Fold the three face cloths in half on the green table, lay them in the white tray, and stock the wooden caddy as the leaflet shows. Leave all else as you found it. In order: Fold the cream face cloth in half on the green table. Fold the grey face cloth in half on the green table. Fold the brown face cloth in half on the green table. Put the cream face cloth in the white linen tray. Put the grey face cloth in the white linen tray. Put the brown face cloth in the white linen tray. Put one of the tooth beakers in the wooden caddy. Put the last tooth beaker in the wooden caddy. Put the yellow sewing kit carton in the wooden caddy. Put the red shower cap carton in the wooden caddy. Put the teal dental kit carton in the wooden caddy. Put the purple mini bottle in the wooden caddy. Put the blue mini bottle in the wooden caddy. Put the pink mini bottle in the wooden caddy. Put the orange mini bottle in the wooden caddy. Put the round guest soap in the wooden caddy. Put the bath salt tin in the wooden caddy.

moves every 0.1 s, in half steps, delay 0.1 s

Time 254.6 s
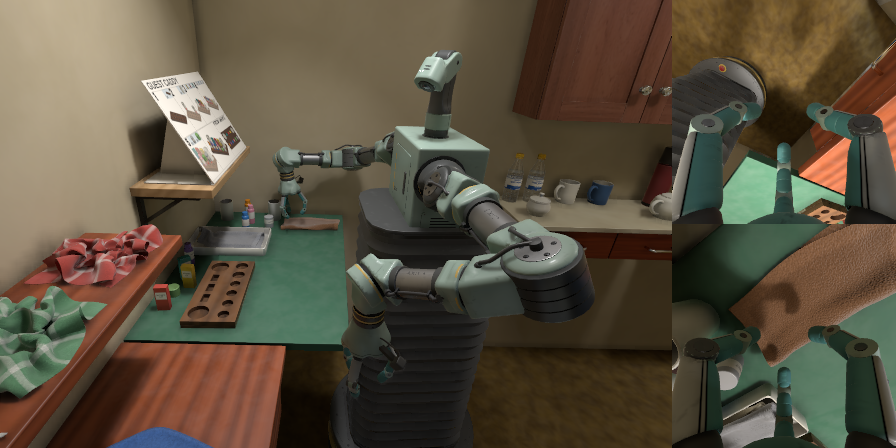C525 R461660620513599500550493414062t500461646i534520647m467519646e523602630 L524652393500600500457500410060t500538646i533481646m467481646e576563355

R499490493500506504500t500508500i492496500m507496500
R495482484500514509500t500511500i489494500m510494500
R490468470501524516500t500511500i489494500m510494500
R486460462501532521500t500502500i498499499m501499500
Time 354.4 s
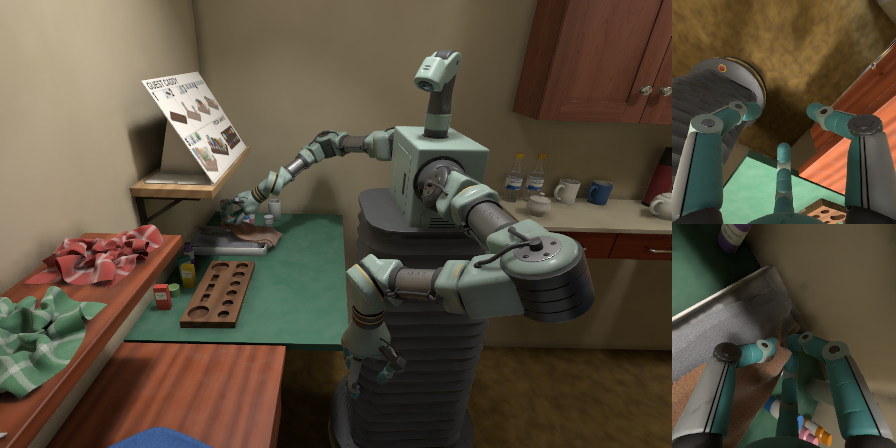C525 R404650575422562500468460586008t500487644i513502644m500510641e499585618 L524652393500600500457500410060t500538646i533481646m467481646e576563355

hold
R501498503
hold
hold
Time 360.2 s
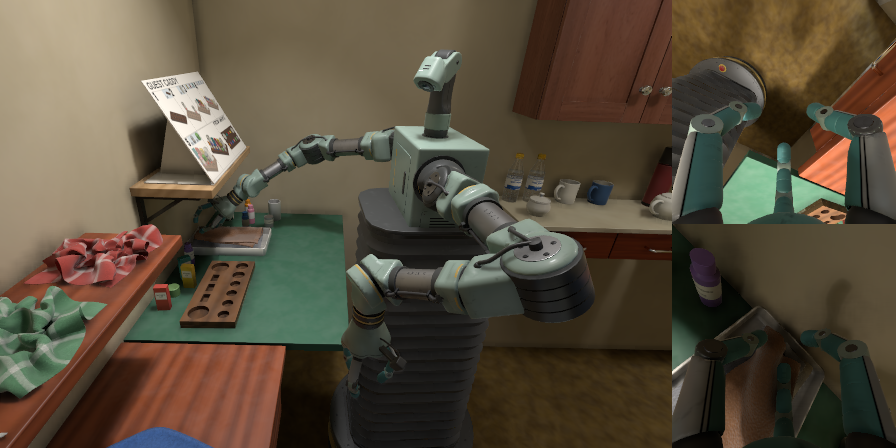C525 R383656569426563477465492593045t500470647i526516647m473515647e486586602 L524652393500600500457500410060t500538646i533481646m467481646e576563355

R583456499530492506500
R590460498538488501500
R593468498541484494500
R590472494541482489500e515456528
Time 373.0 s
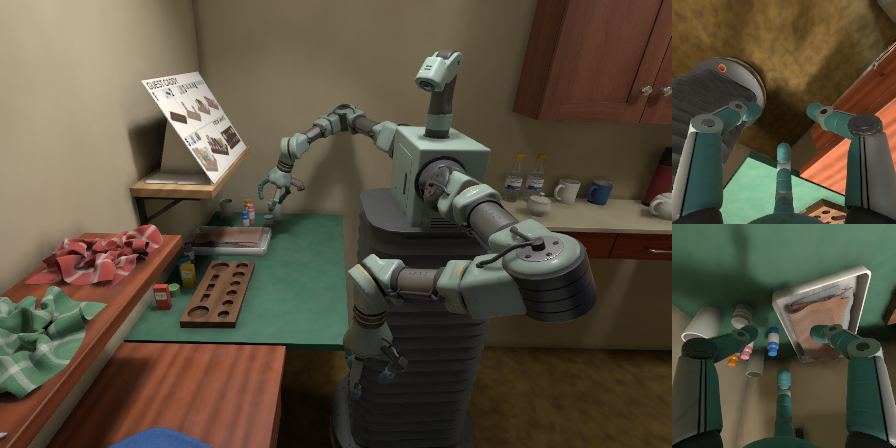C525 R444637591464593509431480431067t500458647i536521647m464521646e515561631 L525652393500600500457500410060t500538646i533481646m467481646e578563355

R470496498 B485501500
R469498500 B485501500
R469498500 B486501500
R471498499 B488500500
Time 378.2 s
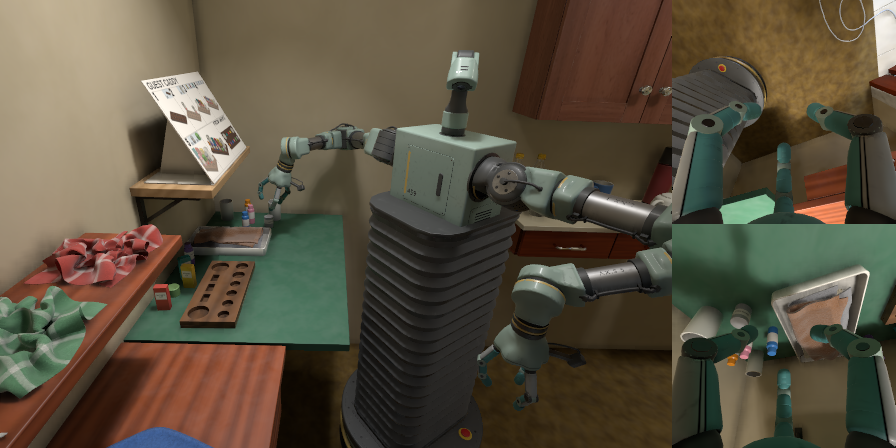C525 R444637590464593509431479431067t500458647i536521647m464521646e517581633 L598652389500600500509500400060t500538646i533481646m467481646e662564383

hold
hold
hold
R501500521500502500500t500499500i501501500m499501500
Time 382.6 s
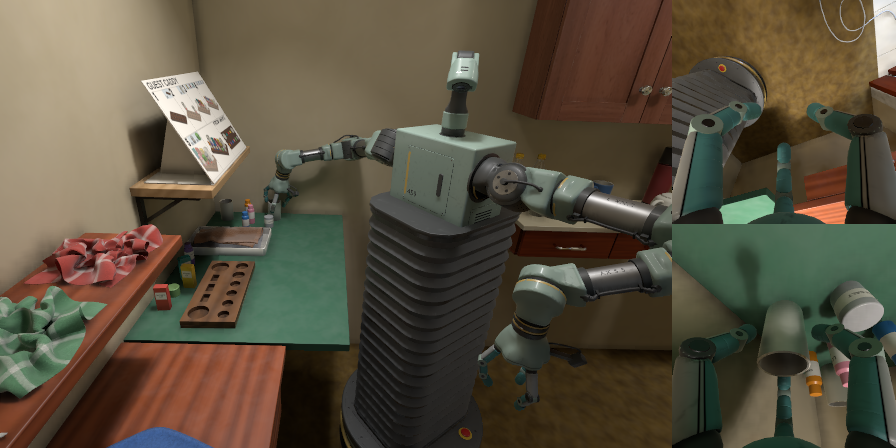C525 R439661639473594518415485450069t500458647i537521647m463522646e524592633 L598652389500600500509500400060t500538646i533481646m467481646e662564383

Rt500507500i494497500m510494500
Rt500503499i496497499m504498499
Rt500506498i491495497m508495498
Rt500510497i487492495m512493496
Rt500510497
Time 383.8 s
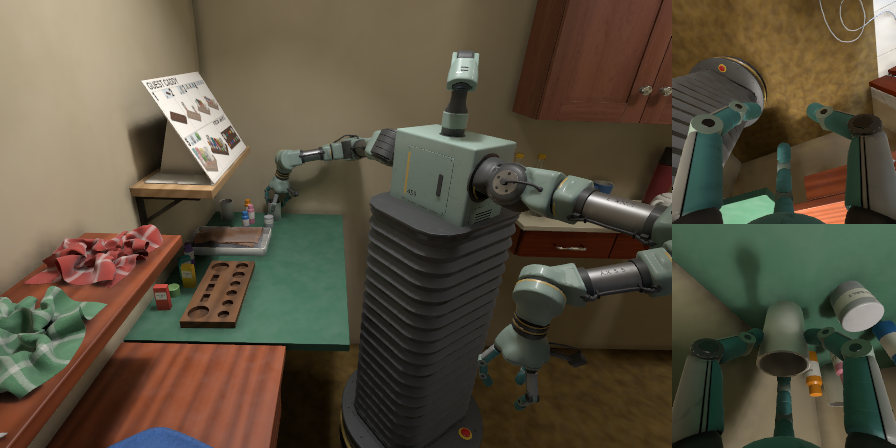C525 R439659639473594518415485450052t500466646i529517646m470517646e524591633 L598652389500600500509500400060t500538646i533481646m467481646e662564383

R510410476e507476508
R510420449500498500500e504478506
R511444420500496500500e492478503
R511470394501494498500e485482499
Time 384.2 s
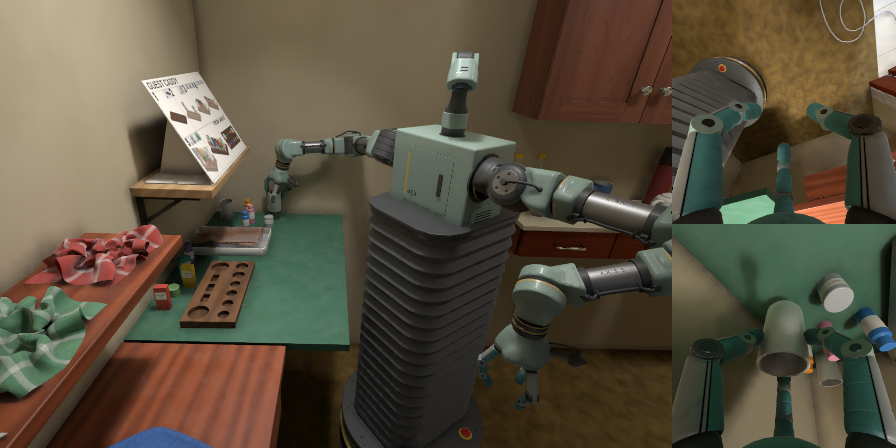C525 R440646634473594518415485449052t500466646i529517646m470517646e525587635 L598652389500600500509500400060t500538646i533481646m467481646e662564383

R513484381500492500500
R514490375500492500500
R514492375500492500500e458476490
R515494373500494500500e447476485
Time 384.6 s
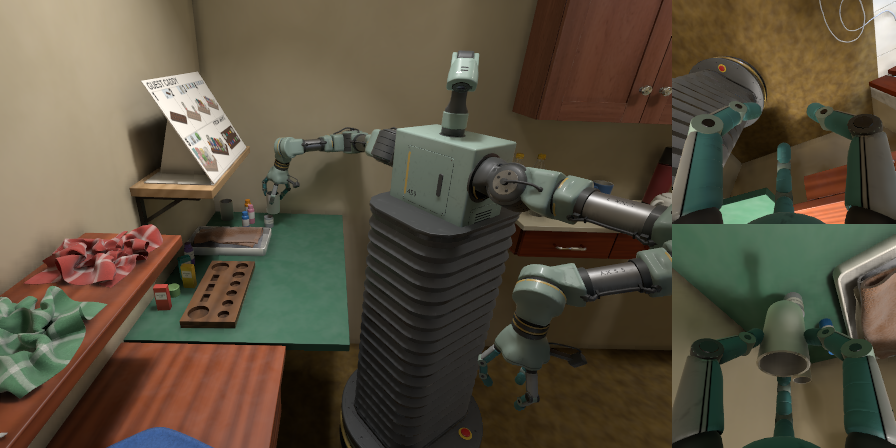C525 R441643617472594518417485446052t500466646i529517646m470517646e522584634 L598652389500600500509500400060t500538646i533481646m467481646e662564383

R513492372500494500500e438474480
R512492374498492499500e430470474
R512492374498492499500e424468469
R511494376498492499500
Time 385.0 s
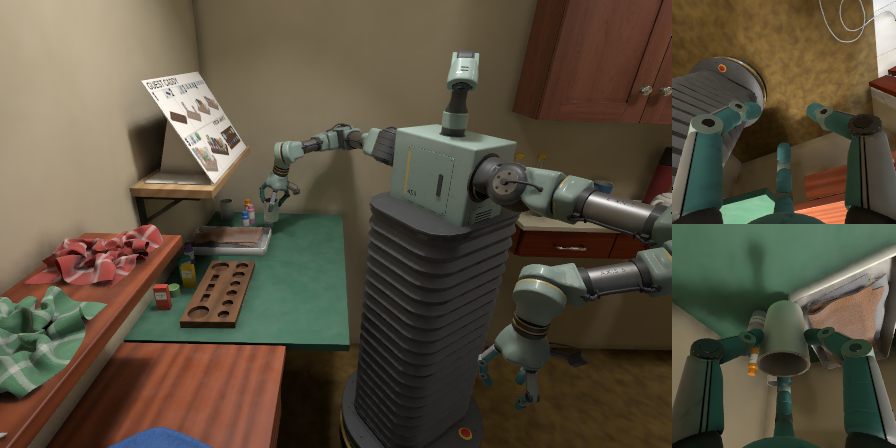C525 R443643595471594517419486443052t500466646i529517646m470517646e512580631 L598652389500600500509500400060t500538646i533481646m467481646e662564383

R509496375500492500500
R505500375500490500500
R501502373498490499500
R498504374498488499500
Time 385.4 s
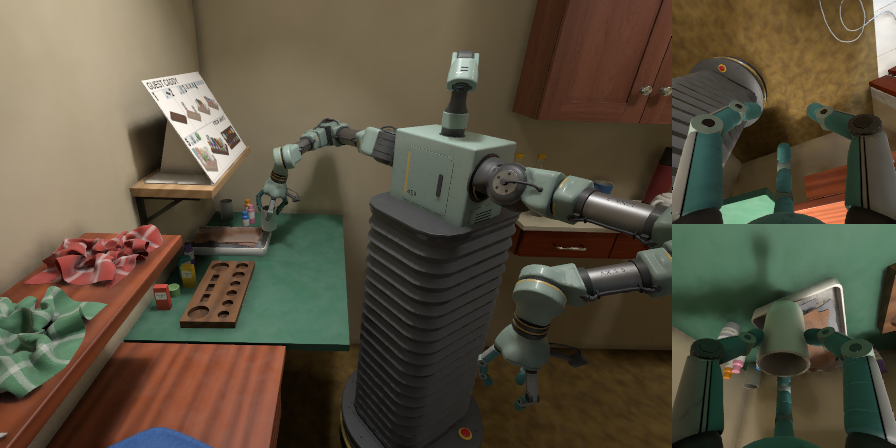C525 R444643571470594515422486438052t500466646i529517646m470517646e493572620 L598652389500600500509500400060t500538646i533481646m467481646e662564383

R498504374498488499500
R498504374500488500500i489492496m511493496e405466396
R498504374500490500500e410466390
R498504374500490500500e416468382
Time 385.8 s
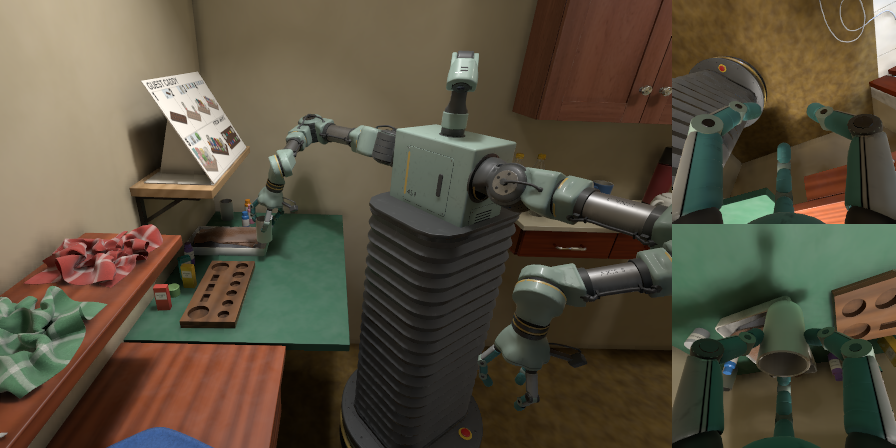C525 R443644552470594513426486434052t500466646i529517646m470517646e481568609 L598652389500600500509500400060t500538646i533481646m467481646e662564383

R498504376498490499500e427474378
R498502374497490501500
R498502376497488501500
R498502374499488502500
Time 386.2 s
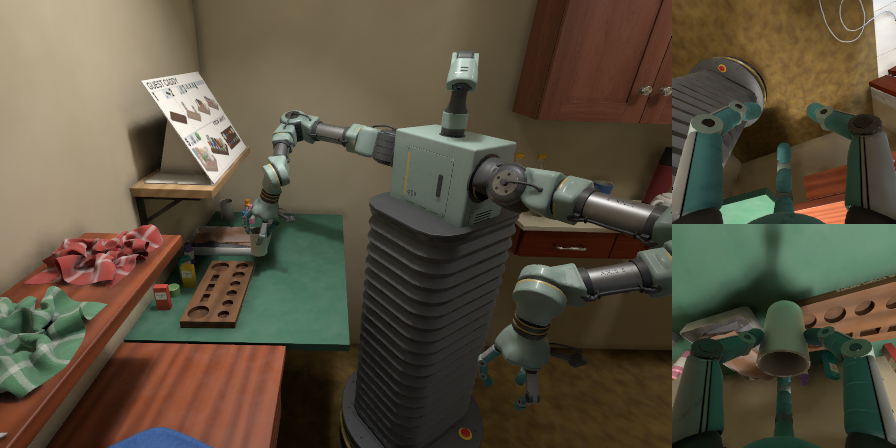C525 R443645530470595512430486430052t500466646i529516646m471517646e467563588 L598652389500600500509500400060t500538646i533481646m467481646e662563383

R498502376500488500500
R498504374500490500500
R496504375498490499500
R493506376498490499500
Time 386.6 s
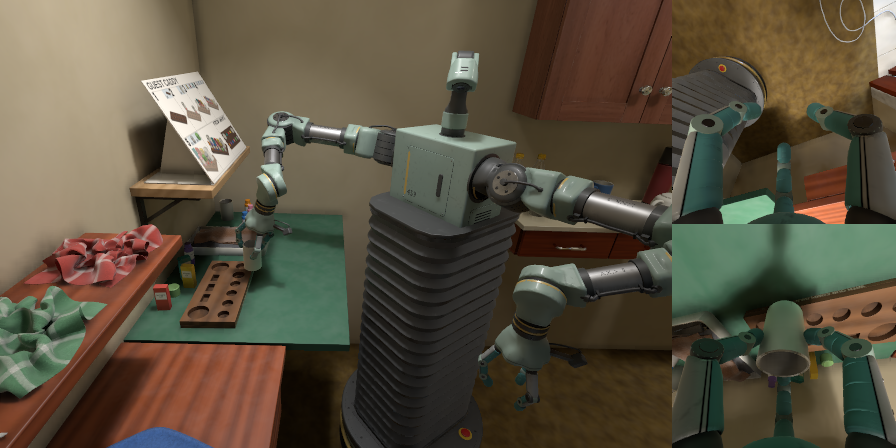C525 R442646508469594510435486425052t500466646i529516646m471517646e460561567 L598652389500600500509500400060t500538646i533481646m467481646e662563383

R486506381498490499500
R468508390
R448512398499496502500m509493497
R430514404499498502500
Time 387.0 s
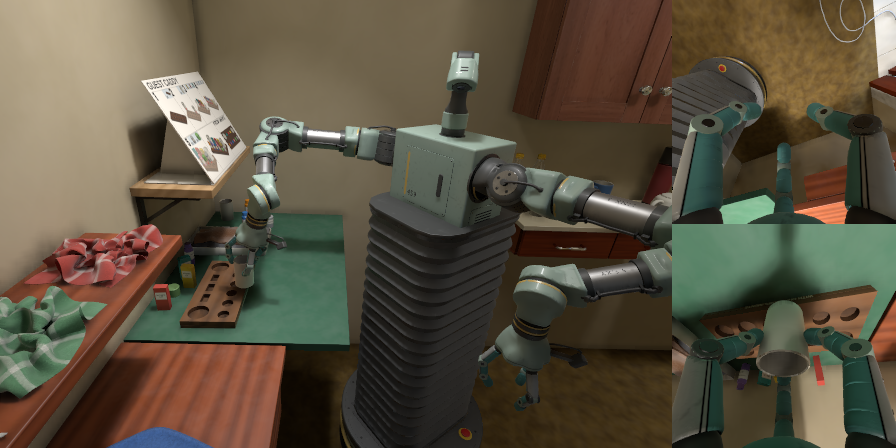C525 R439647487469595508439486422052t500466646i529516646m471517646e458563547 L598652389500600500509500400060t500538646i533481646m467481646e662563383

R421516409
R413516414
R411518424
R419516443
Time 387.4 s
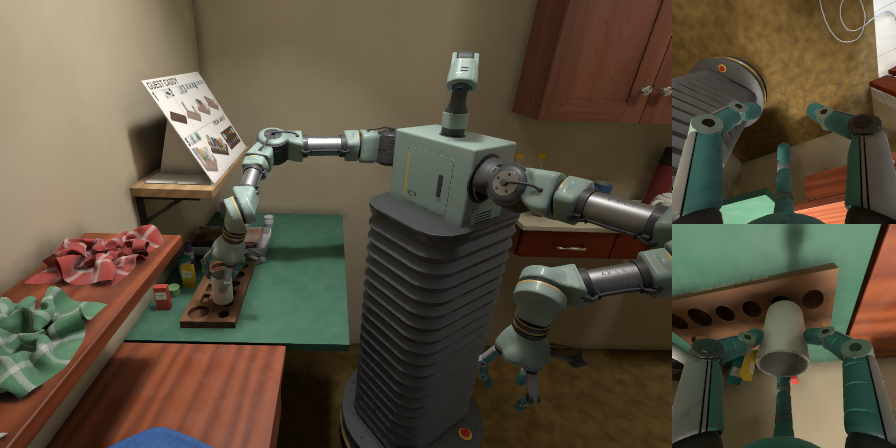C525 R427650471469595508439486422052t500466646i529516646m470517646e459569531 L598652389500600500509500400060t500538646i533481646m467481646e662563383

R433514464
R459506484
hold
hold
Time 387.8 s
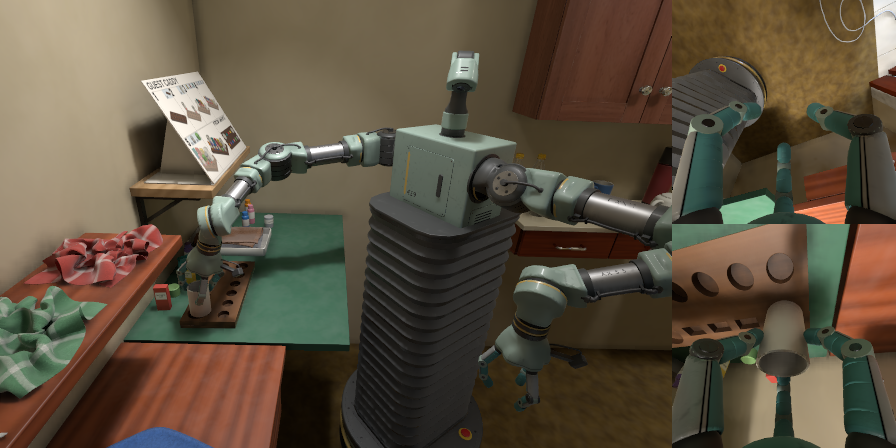C525 R414654462469595508439486422052t500466646i529516646m470517646e463576518 L598652389500600500509500400060t500538646i533481646m467481646e662563383

R500496504
hold
R500498504
R498498508
R496498512497500501500
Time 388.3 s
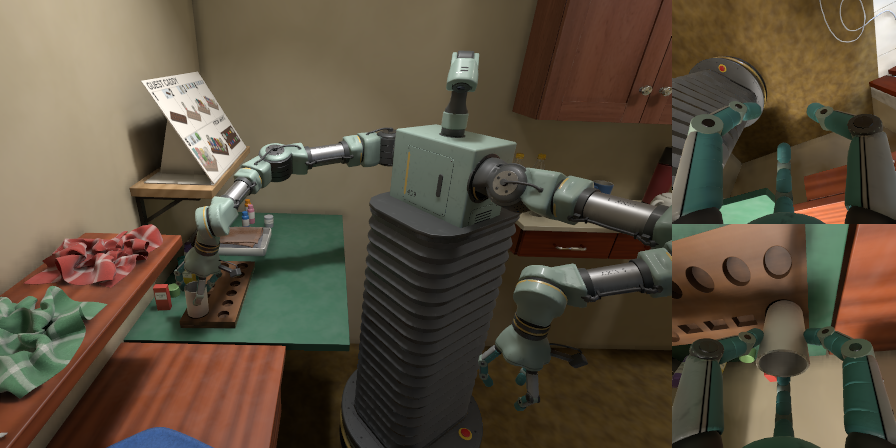C525 R414653462468594507440486422052t500466646i529516646m470517646e463576518 L598652389500600500509500400060t500538646i533481646m467481646e662563383

hold
hold
hold
hold
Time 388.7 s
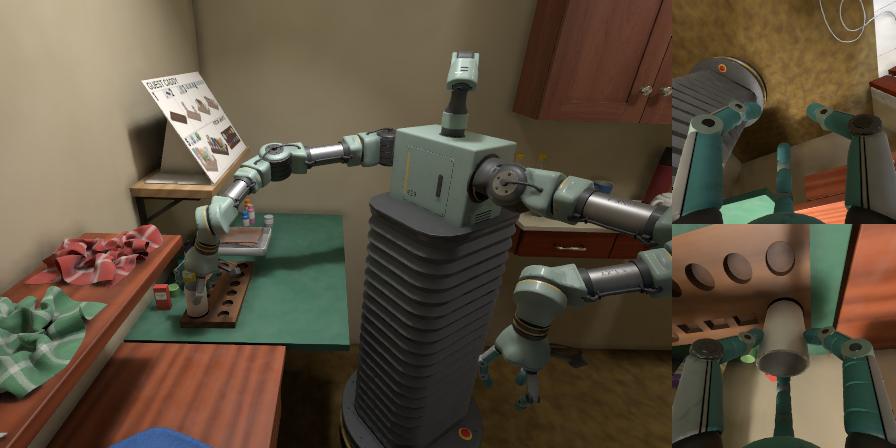C525 R413654463468594506440485422052t500466646i529516646m470517646e462576520 L598652389500600500509500400060t500538646i533481646m467481646e662563383

hold
hold
hold
R502498505
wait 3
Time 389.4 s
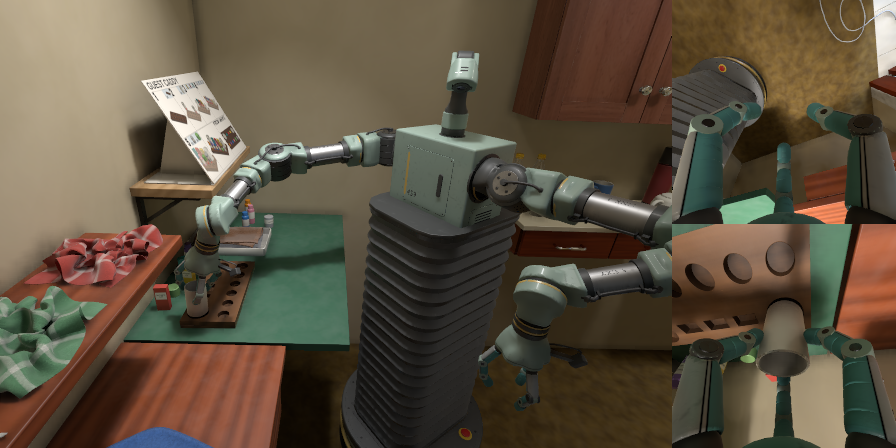C525 R413654463468594506440485422052t500466646i529516646m470517646e462576520 L598652389500600500509500400060t500538646i533481646m467481646e662563383

hold
R501500503
R501504503
R501506503
R501508503
R501506503
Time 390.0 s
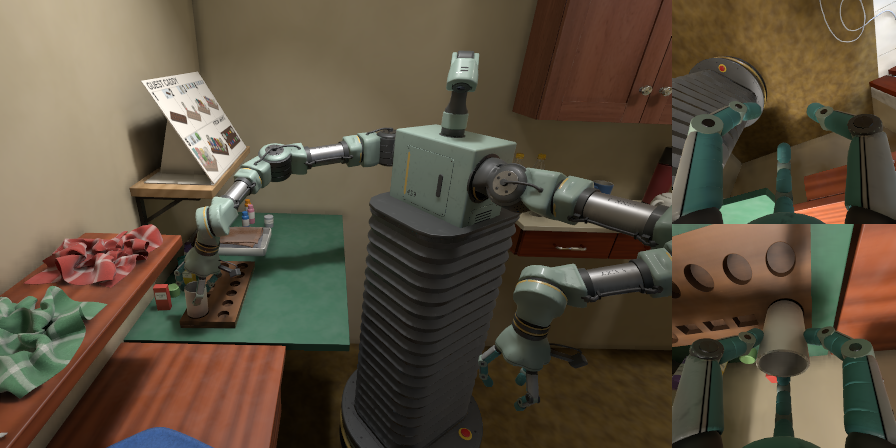C525 R413654463468594506440485422052t500466646i529516646m470517646e462577520 L598652389500600500509500400060t500538646i533481646m467481646e662563383

R501508503
R500508504
R500508504
R500506504
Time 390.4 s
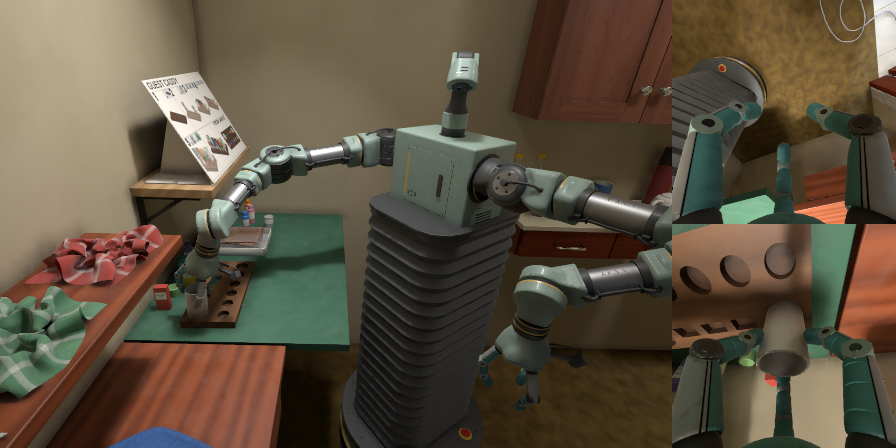C525 R413657463468594506440485422052t500466646i529516646m470517646e463578520 L598652389500600500509500400060t500538646i533481646m467481646e662563383

R501506503
R503508504i490493497m509493497
R503508504
R502510505
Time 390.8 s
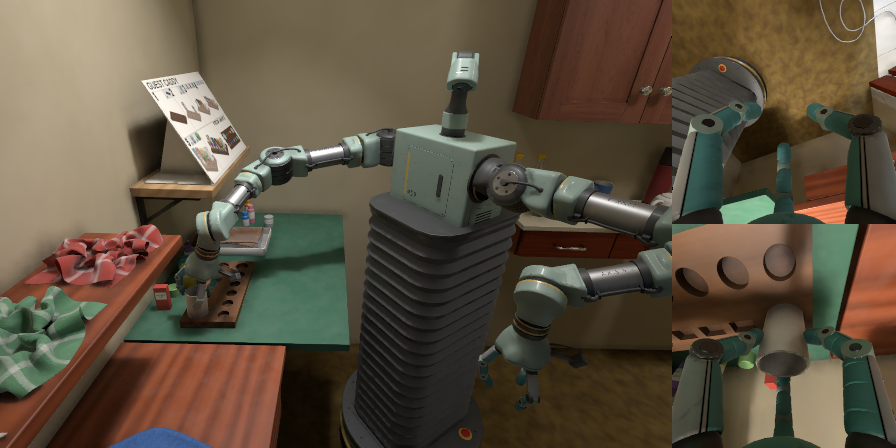C525 R413658463468594506440484422052t500466646i529516646m470517646e463579519 L598652389500600500509500400060t500538646i533481646m467481646e662563383

R501496503
hold
hold
hold
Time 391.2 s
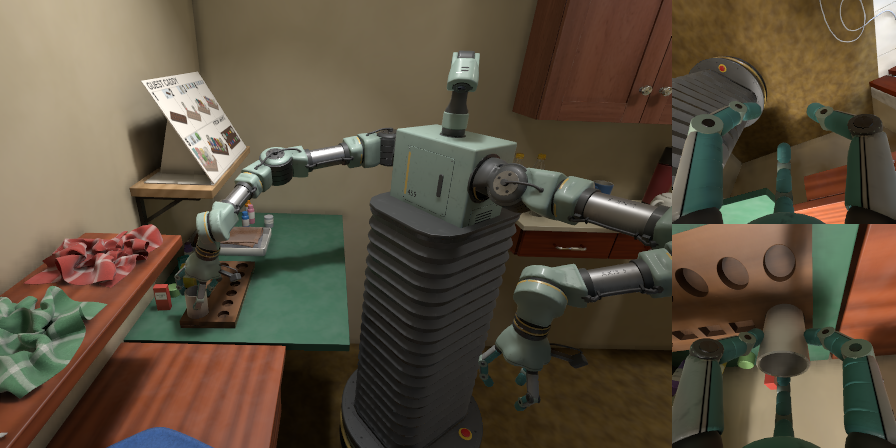C525 R413658463468594506440485422052t500466646i529517646m470517646e463579519 L598652389500600500509500400060t500538646i533481646m467481646e662563383

hold
R502498505
R502498505500500500500t500505498i494496498m506496498
Rt500501500i499500500m501500500
Rt500499500i501501500m499501500
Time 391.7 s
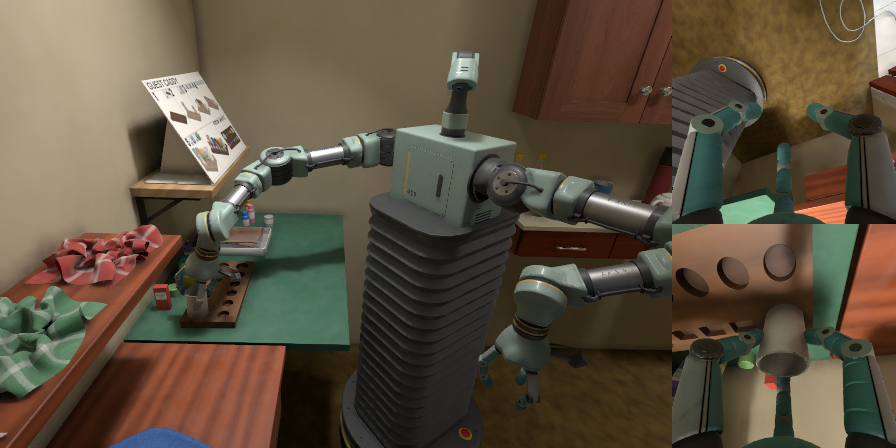C525 R413658463468595506440485422053t500466646i529517646m470517646e463579519 L598652389500600500509500400060t500538646i533481646m467481646e662563383

Rt500498500i502501500m498501500
Rt500496500i503501500m497501500
Rt500493500i507503500m494503500
Rt500493500i507504500
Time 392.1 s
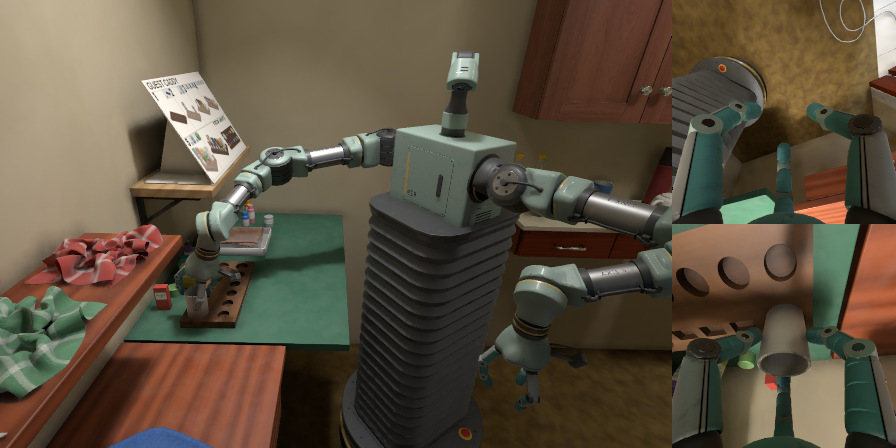C525 R413658463468595507440485422059t500463646i532518647m467519646e463579519 L598652389500600500509500400060t500538646i533481646m467481646e662563383

Ri505503500
hold
hold
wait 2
R503474504
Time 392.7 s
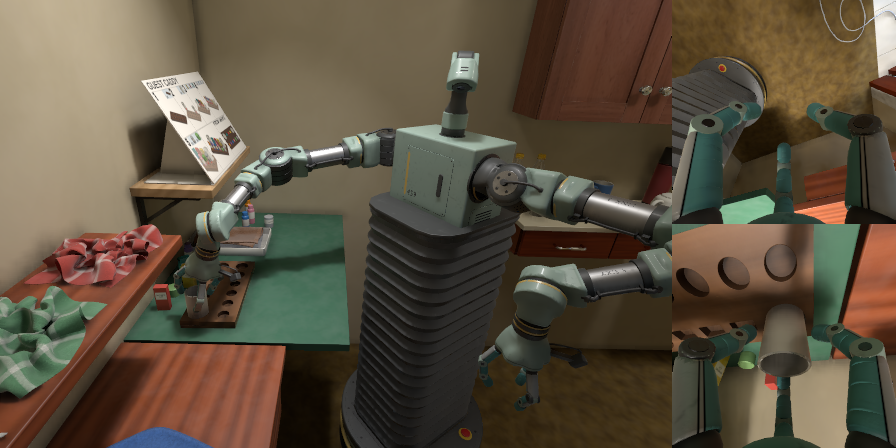C525 R413658463468595507440485422070t500457646i538522646m463521646e463579519 L598652389500600500509500400060t500538646i533481646m467481646e662563383

R506452505
R521426515
R541420530t500496500i504502500m496503500
R563430552t500495500
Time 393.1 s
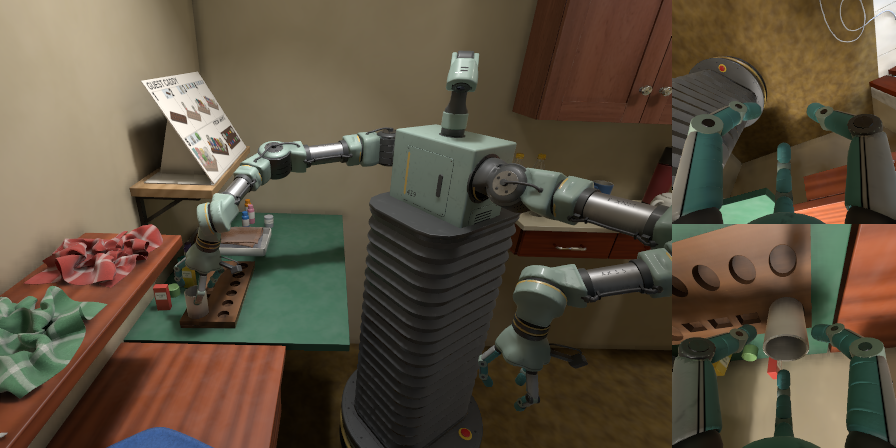C525 R416648465468594506440485422072t500456646i538522646m462521646e461572524 L598652389500600500509500400060t500538646i533481646m467481646e662563383

R579448571500500500500i503502500
R574468593500496504500
R561480611500494509500
R543490624500490513500
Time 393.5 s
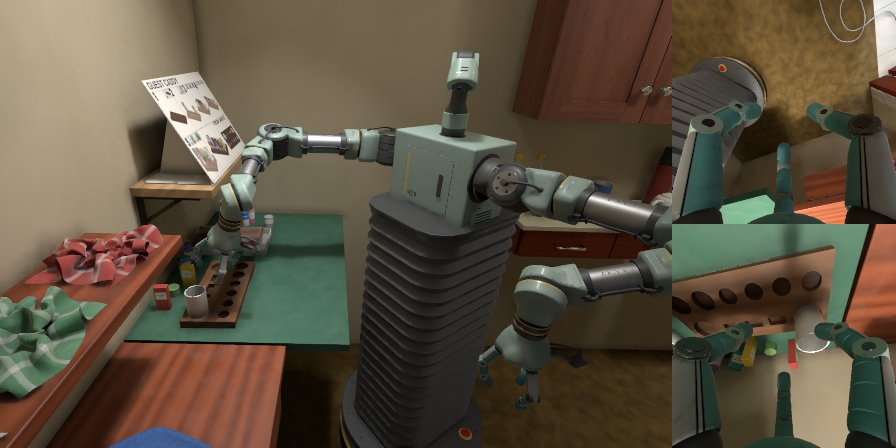C525 R428641478465594505442483421079t500452646i541524646m459524646e458564542 L599652389500600500509500400060t500538646i533481646m467481646e662563383

R532496632501490516500e503484627
R527498634501488516500e511494629
R527498634501490516500
R527498634501488516500
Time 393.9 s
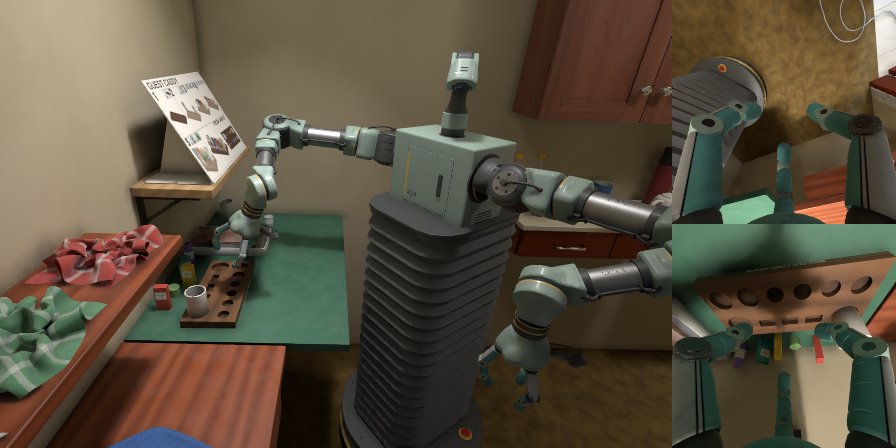C525 R432641500456590503449478417079t500452646i541524646m459524646e459562565 L598652389500600500509500400060t500538646i533481646m467481646e662563383

R525496633501490516500
R525496633500488518500
R521496632501490516500
R512496632502494514500
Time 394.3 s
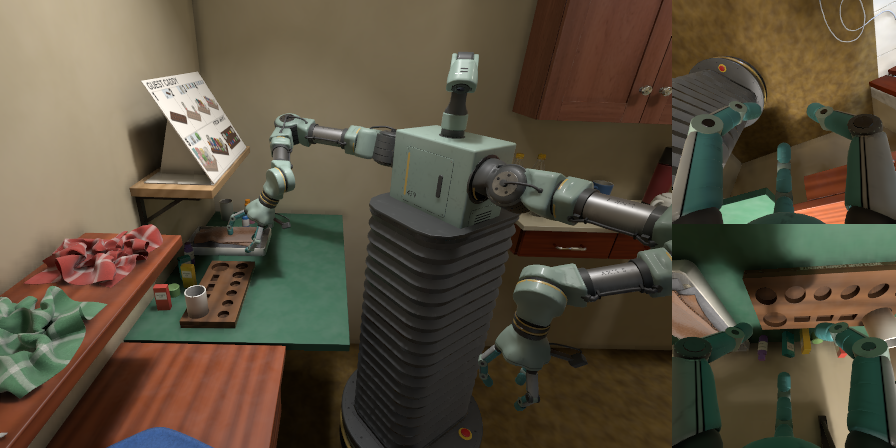C525 R436640520448585500456473414079t500452646i541524646m459524646e465565583 L598652389500600500509500400060t500538646i533481646m467481646e662563384

R499494631501498512500
R485492631502502510500
R479490631501506507500
R475488631502506505500
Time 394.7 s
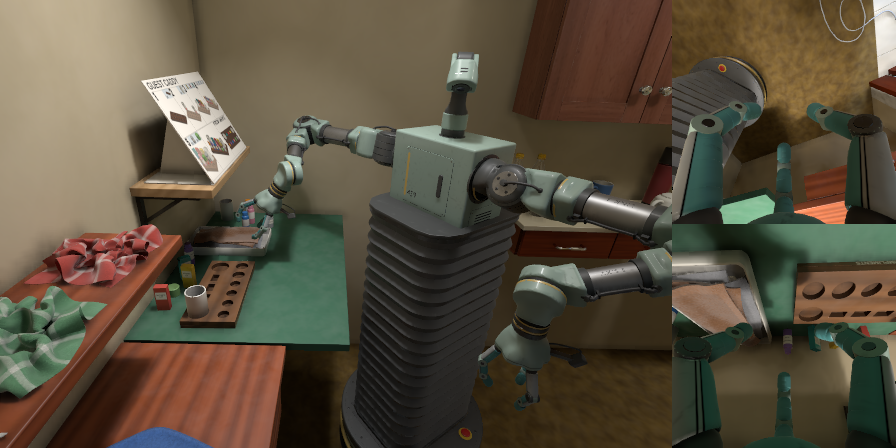C525 R435639545442581500459471413079t500452646i541524646m459524646e482570611 L598652389500600500509500400060t500538646i533481646m467481646e662564383

R475488631500508504500
R474488632501506507500
R475488631501508507500
R475488631501506507500
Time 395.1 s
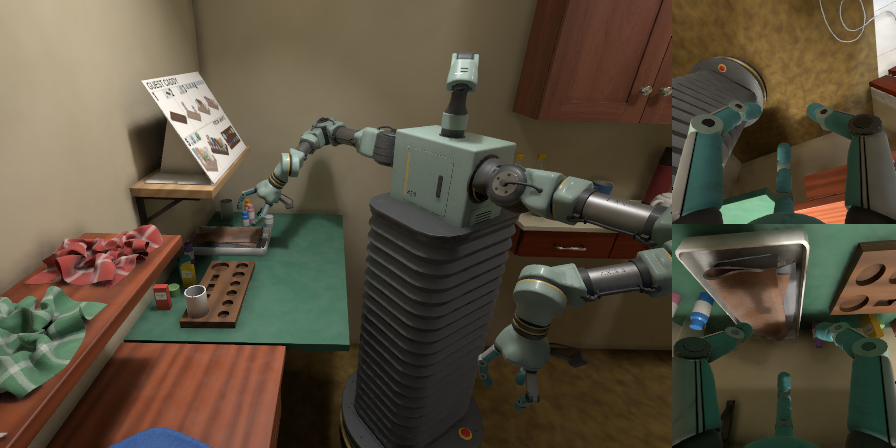C525 R430638567439579503457470415079t500452646i541524646m459524646e500574625 L598652389500600500509500400060t500538646i533481646m467481646e662564383

R475486631499508506500e588522547
R475488631500506504500e581522539
R476488629499508506500e572524530
R476490629502506505500e563512525
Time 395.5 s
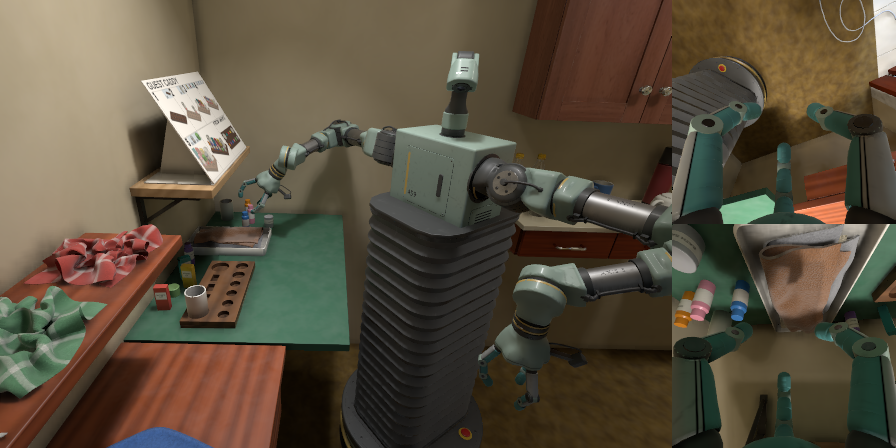C525 R426636586437578505454468417079t500452646i541524646m459524646e511576631 L598652389500600500509500400060t500538646i533481646m467481646e662564383

R474488628501506507500e553508520
R464490625502506505500e530504511
R451494619e510504503
R435496611e481500493
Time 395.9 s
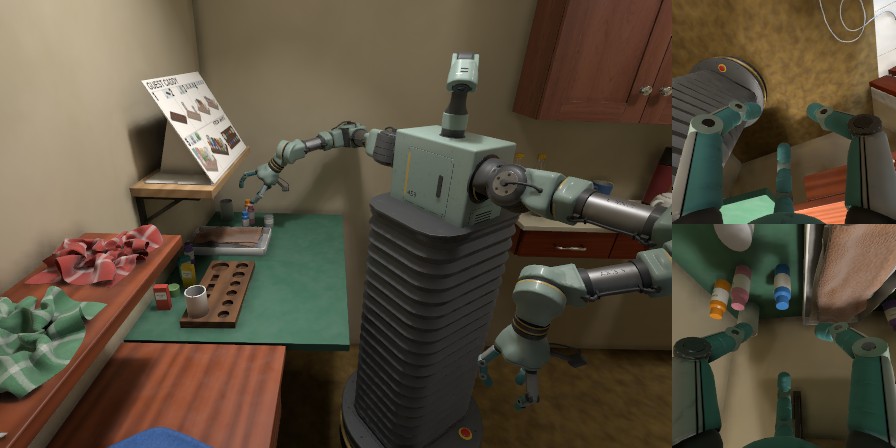C525 R419635611435576508452467418079t500452646i541524646m459524646e521579635 L598652389500600500509500400060t500538646i533481646m467481646e662564383

R425500605
R417504602
R417510595
R416528574
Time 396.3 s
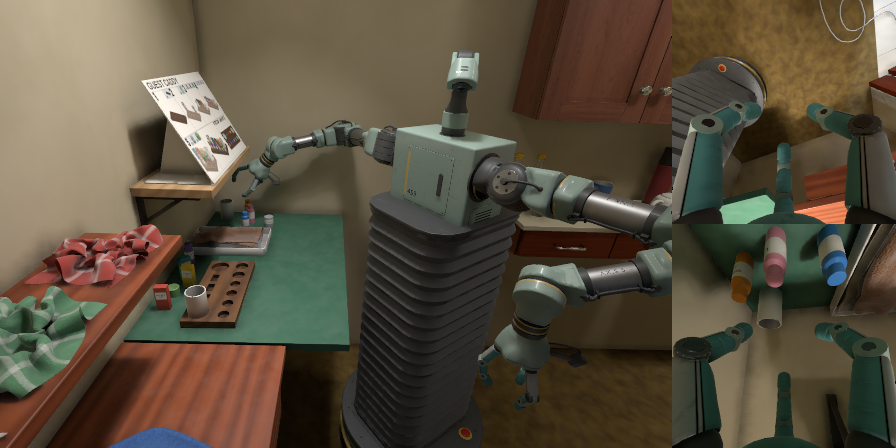C525 R406636628435576507452467419079t500452646i541524646m459524646e512576631 L598652389500600500509500400060t500538646i533481646m467481646e662564383

R420548547
R430554523
R446550509
R470530503
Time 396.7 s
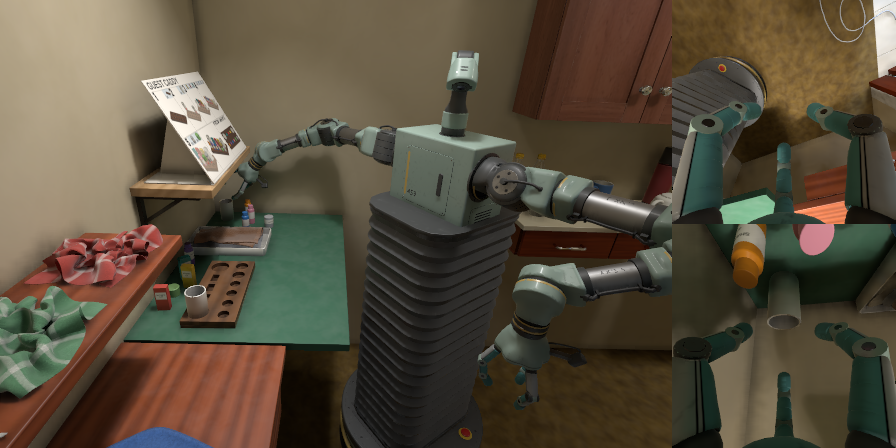C525 R393644634435576508452467419079t500452646i541524646m459524646e496574623 L598652389500600500509500400060t500538646i533481646m467481646e662564383

R488514501
hold
hold
hold
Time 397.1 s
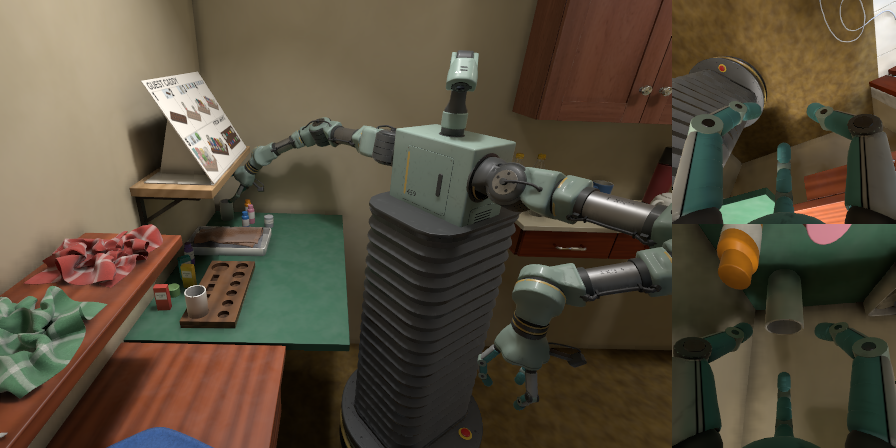C525 R391647634435575508452467418079t500452646i541524646m459524646e493573620 L598652389500600500509500400060t500538646i533481646m467481646e662563383

hold
hold
R502496496
R503496495
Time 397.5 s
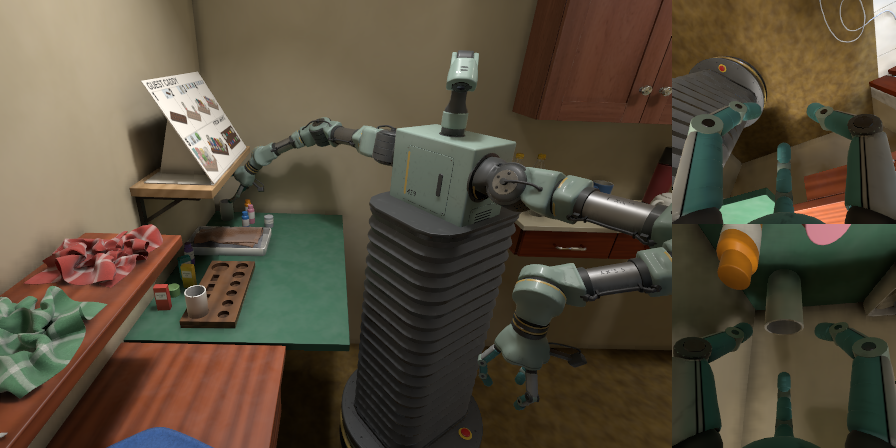C525 R391647634435576508452467418079t500452646i541524646m459524646e493573620 L598652389500600500509500400060t500538646i533481646m467481646e662564383

hold
hold
hold
R497502501499502502500
R492508503499504502500
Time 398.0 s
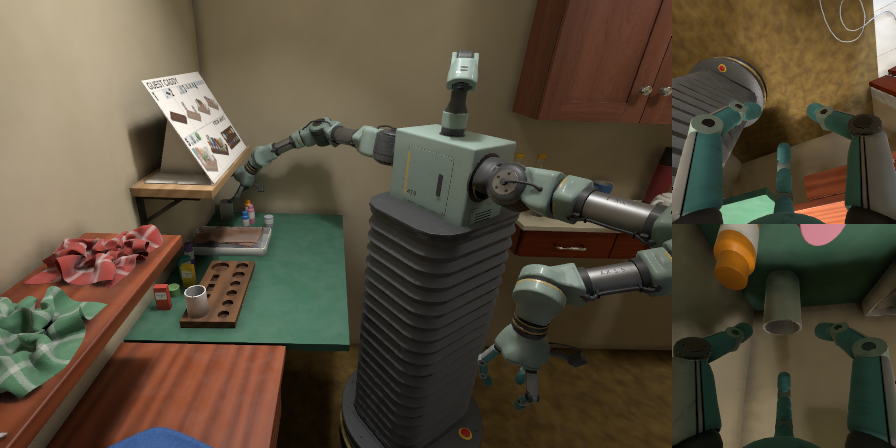C525 R391647634435576508452467418079t500452646i541524646m459524646e493573620 L598652389500600500509500400060t500538646i533481646m467481646e662564383

R482516504499506502500
R477522506
R472528506500504500500e452520453
R472530506e454532452
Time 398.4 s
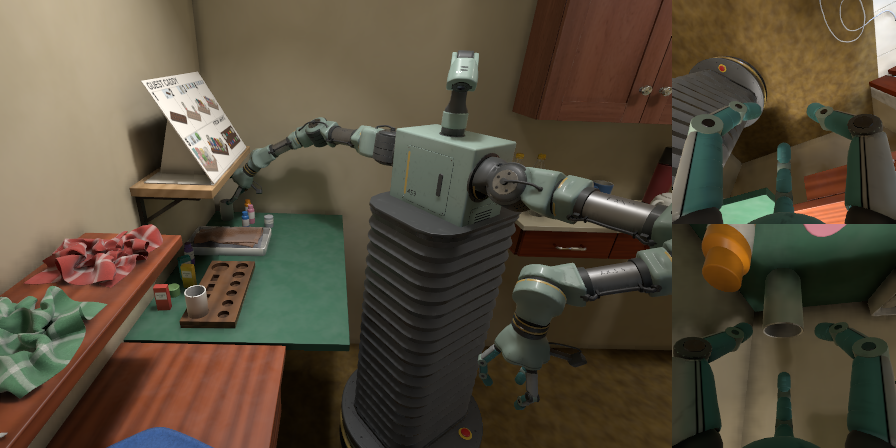C525 R388649634435575509450466420079t500452646i541524646m459524646e489573617 L598652389500600500509500400060t500538646i533481646m467481646e662564383

R476528504e465538458
R483522503
hold
hold
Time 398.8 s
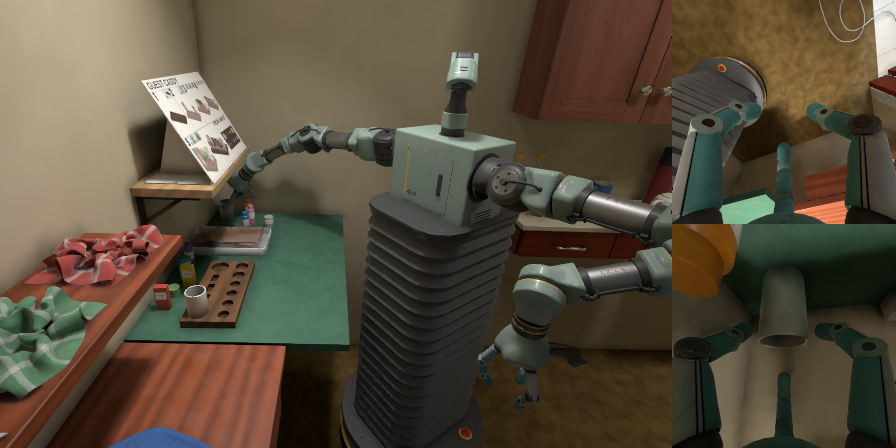C525 R384654635435575510450467420079t500452646i541524646m459524646e482579610 L598651389500600500509500400060t500538646i533481646m467481646e662563383

R502496501
hold
hold
Rt500504500i496498500m504498500
Rt500512500i491495500m509494500
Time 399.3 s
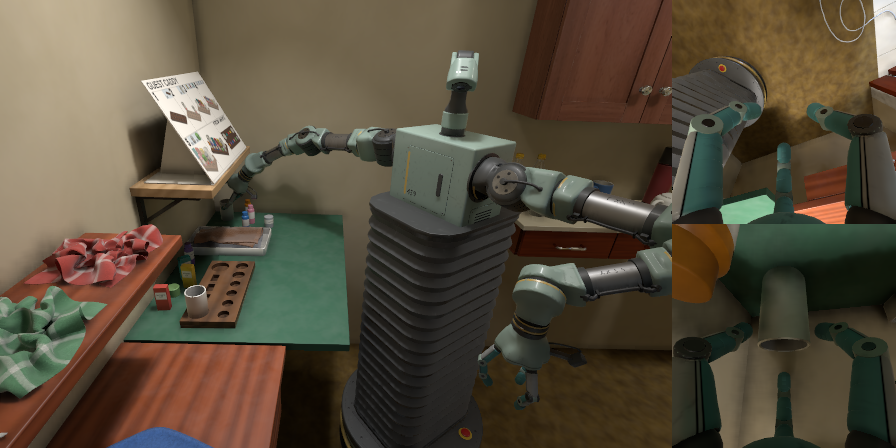C525 R383655635435575510449467420079t500452646i541524646m459524646e481580609 L598652389500600500509500400060t500538646i533481646m467481646e662563383

Rt500504500i495497500m505497500
Rt500502500i498499500m502499500
Rt500501500i499500500m501500500
Rt500506499i494497499m506497499
Rt500503500i497498500m502499500
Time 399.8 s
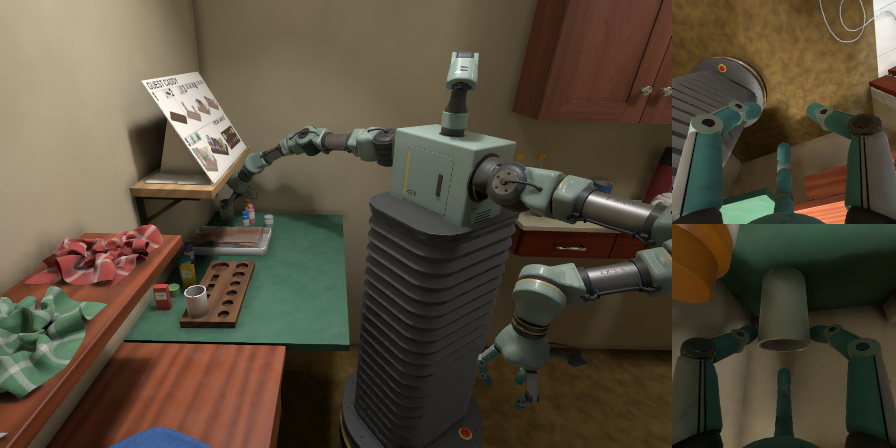C525 R383655635435575510450467420065t500459646i535521647m465520646e481580609 L598652389500600500509500400060t500538646i533481646m467481646e662564383

Rm502499500
Rt500505499i494495498m505497499
Rt500509498i489492497m510494498
Rt500510497i488492496m510494497
